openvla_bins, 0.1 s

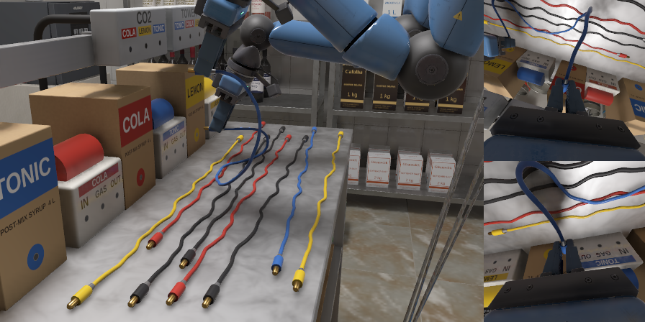R -54 -83 1143, -39 84 39, -26 30 -92, 12. L -61 -162 852, -36 77 52, -26 45 -85, 12. Base. Camera 364, 0 -95 -31

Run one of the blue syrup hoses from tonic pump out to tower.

128 128 128 128 128 128 1 127 128 128 128 129 127 0 128 128 128
